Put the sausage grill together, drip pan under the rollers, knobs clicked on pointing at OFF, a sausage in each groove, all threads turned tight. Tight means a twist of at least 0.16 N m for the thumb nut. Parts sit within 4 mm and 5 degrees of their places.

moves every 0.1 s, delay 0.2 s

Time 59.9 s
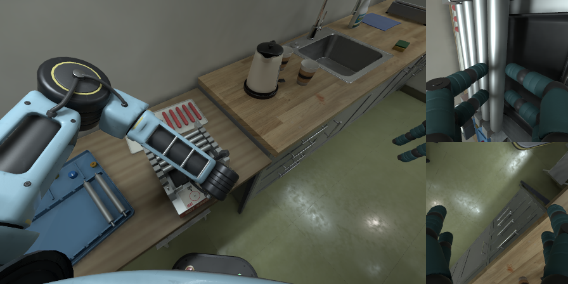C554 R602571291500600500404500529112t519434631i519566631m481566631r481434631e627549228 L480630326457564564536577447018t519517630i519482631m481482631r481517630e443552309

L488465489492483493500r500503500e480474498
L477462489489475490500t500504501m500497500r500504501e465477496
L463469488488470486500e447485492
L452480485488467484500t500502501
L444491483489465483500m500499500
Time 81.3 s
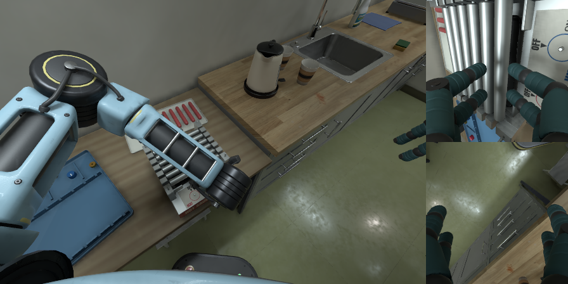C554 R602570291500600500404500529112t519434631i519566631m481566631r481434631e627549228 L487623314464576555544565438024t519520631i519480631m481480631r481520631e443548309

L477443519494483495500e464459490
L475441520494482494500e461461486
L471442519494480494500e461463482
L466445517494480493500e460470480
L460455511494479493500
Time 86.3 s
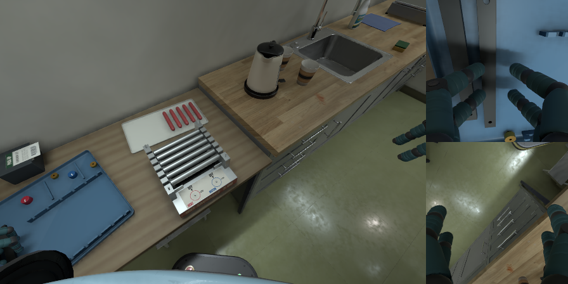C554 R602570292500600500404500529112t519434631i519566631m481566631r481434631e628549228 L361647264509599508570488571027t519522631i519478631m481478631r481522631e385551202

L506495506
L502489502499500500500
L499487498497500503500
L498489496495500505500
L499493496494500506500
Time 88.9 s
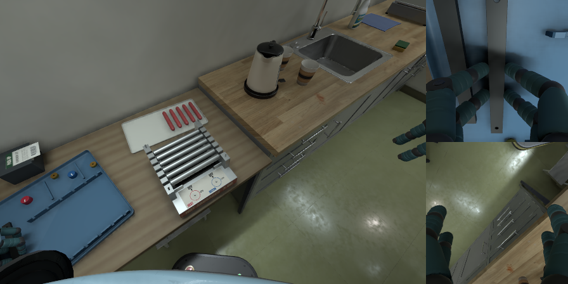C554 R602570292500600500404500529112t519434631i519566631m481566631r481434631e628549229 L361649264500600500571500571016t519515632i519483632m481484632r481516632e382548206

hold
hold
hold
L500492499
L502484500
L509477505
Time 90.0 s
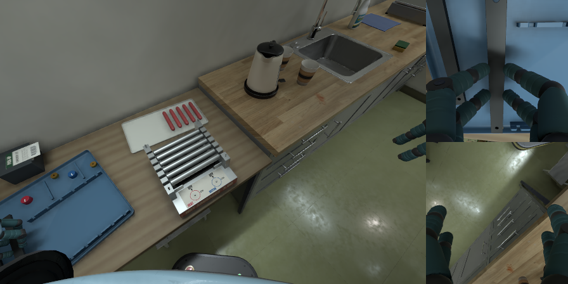C554 R602570292500600500404500529112t519434631i519566631m481566631r481434631e628549229 L369640268500600500571500570014t519514631i519484631m481485631r481515631e383545205

L556481533500503499500e487505524
L556481533e485507530
L556481533500502499500e484509536
L556481533500502500500e484511544
L557481532500503500500e485513550
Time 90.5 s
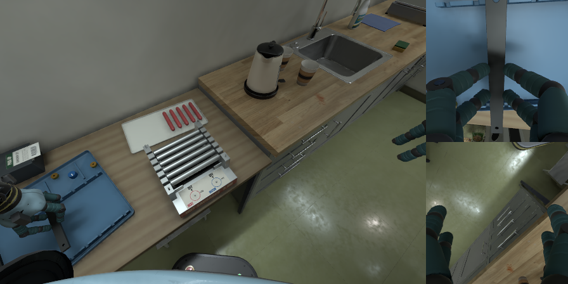C554 R602571292500600500404500529112t519434631i519566631m481566631r481434631e628550228 L396631284500600500574501567014t519514631i519484631m481485631r481515631e377548216

L557481532
L556481532500503499500
L556481532
L556481532501503499500
L556481532
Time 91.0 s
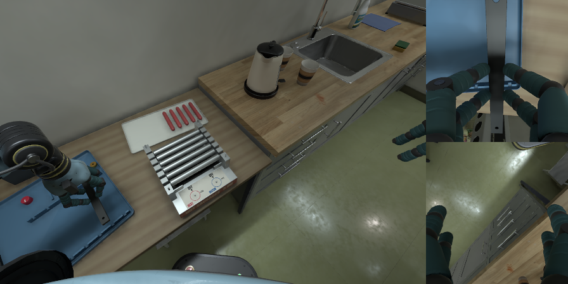C554 R602570292500600500404500529112t519434631i519566631m481566631r481434631e628549228 L420623299499600499577501564014t519514631i519484631m481485631r481515631e373553242

L556481532501503499500
L557482532
L557485533500503499500
L558488533e538498564
L558493533500503499500e542497558
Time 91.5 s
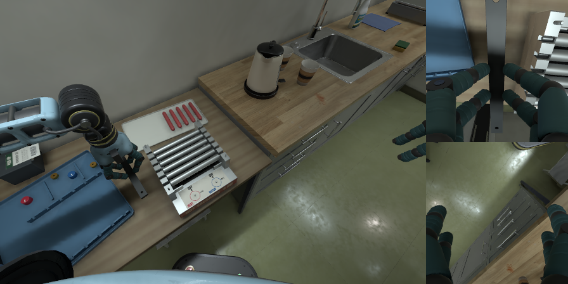C554 R602570291500600500404500529112t519434631i519566631m481566631r481434631e628549228 L445615314500600499579501561014t519514631i519484631m481485631r481515631e381554273

L558497533
L558501533501503500500
L557505534
L557509534501502499500
L556512533501502499500
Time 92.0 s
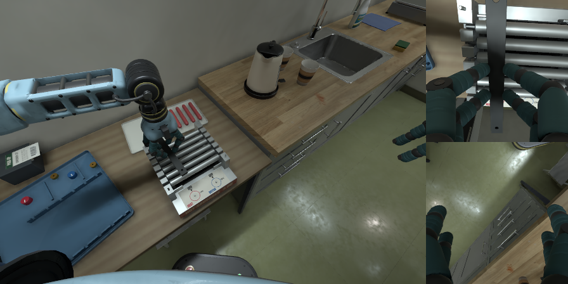C554 R602571291500600500404500529112t519434631i519566631m481566631r481434631e627549228 L471614328499600498581502558014t519514631i519484631m481485631r481515631e402554297

L554512532502503499500
L549511529
L538509523502502499500
L526507516
L513504509
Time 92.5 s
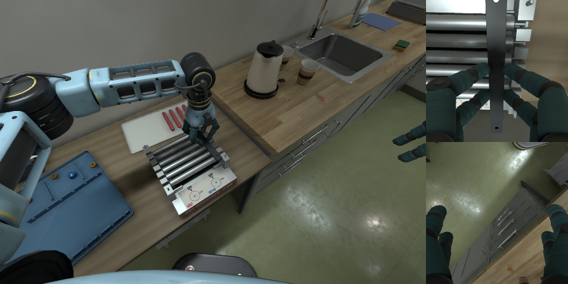C554 R602571291500600500404500529112t519434631i519566631m481566631r481434631e627549227 L494618342499600499583501556014t519514631i519484631m481485631r481515631e426557307

hold
L500500501t500494498i500513495m500512495
hold
hold
hold
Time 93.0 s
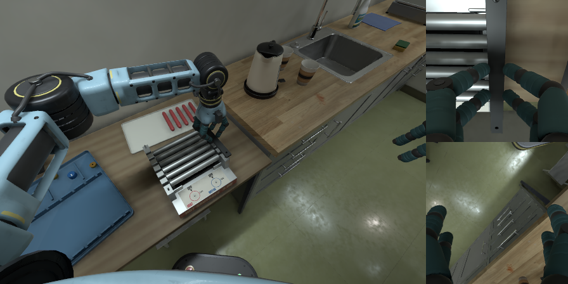C554 R602571291500600500404500529112t519434631i519566631m481566631r481434631e627549227 L498620344500600500583500555014t519514631i519484631m481485631r481515631e431558308

hold
L497499499
hold
hold
hold
L499500499
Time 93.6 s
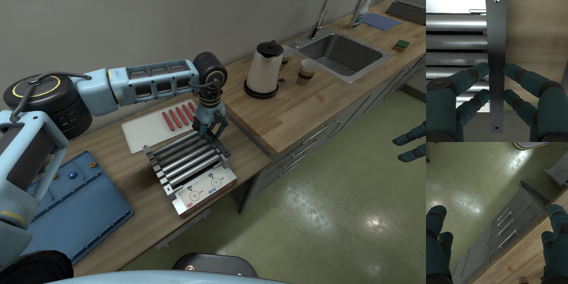C554 R602571291500600500404500529112t519434631i519566631m481566631r481434631e627549227 L498620344500600500583500555014t519514631i519484631m481485631r481515631e431558308

L499501499500501500500
L499503500
L499505500500501500500
L499505500
L499505499
L499505499
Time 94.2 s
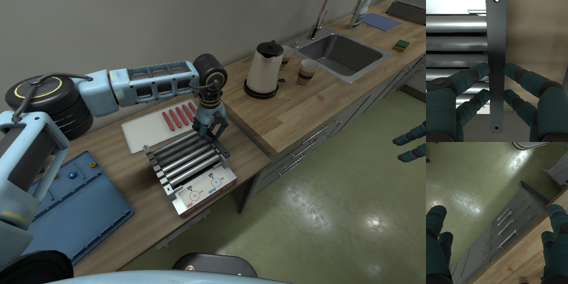C554 R602571291500600500404500529112t519434631i519566631m481566631r481434631e627549227 L498621344500600500584500554014t519514631i519484631m481485631r481515631e431559308

L499506499
L498506499
L498505499
L499505499t500495499i500510496m500508497r500492497
Lt500498500i500503499m500503499r500497499
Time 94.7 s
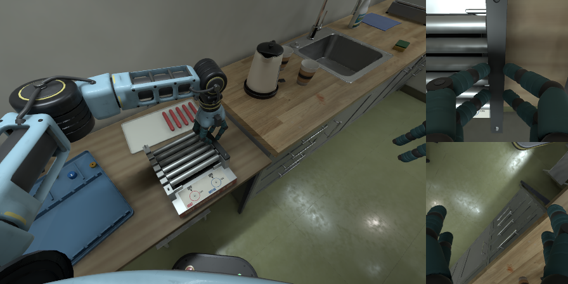C554 R602571291500600500404500529112t519434631i519566631m481566631r481434631e627549227 L497624344500600500584500554014t519514631i519484631m481485631r481515631e431560307

Lt500501500i500499500m500499500r500501500
L499500499t500503499i500497500m500497500r500503500
Lt500505499i500495500m500495500r500505500
hold
Lt500503500
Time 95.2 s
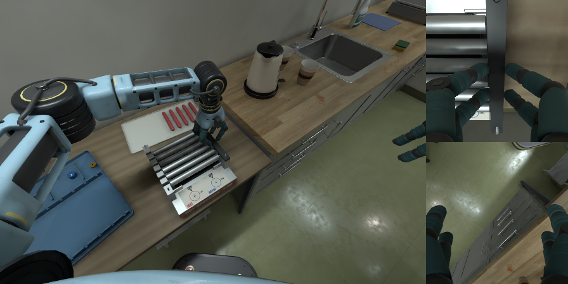C554 R602571291500600500404500529112t519434631i519566631m481566631r481434631e627549227 L498625345500600500584500554020t519518631i519482631m481482631r481518631e431560307

hold
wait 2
L499491499
L497483498
L489477494
L479475488500499500500t500501500m500499500r500501500
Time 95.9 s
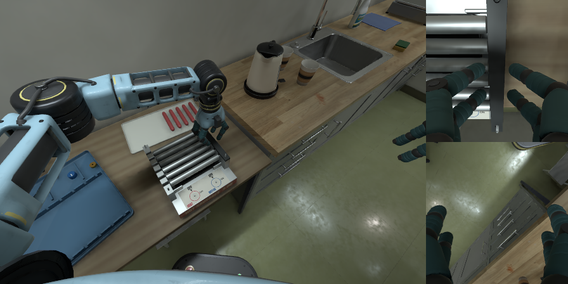C554 R602571291500600500404500529112t519434631i519566631m481566631r481434631e627549227 L497623344500600500584500554026t519521631i519479631m481479631r481521631e431559307

L465477480500498499500
L453481474
L445489470500498499500
L442497467499497499500
L441503466499497499500e442498465
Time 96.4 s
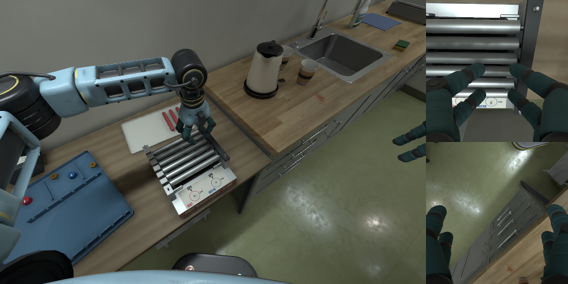C554 R602571291500600500404500529112t519434631i519566631m481566631r481434631e627549227 L482614336501600501583498556027t519522631i519479631m481478631r481522631e413555302

L440506466499497499500e444498459
L440506466499497499500
L440507466499497499500
L441507466499498499500
L441507467499498499500
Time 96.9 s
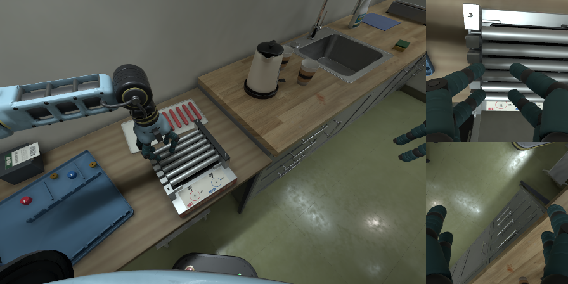C554 R602570291500600500404500529112t519434631i519566631m481566631r481434631e628549228 L457615322504600501580496560027t519522631i519479631m481478631r481522631e388555284

L441506467499498499500
L440506467499497499500
L441507466499497499500
L441508466500497500500
L441510466500497500500
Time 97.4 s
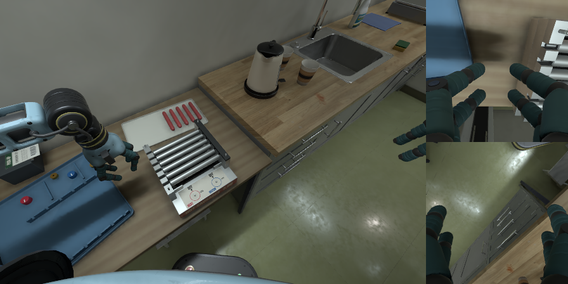C554 R602570291500600500404500529112t519434631i519566631m481566631r481434631e628549228 L431618308506600501578494563027t519522631i519479631m481478631r481522631e374553254

L441510466500497499500e501493430
L441511467
L443512467500497499500
L443513467
L443513468500497500500e515493457
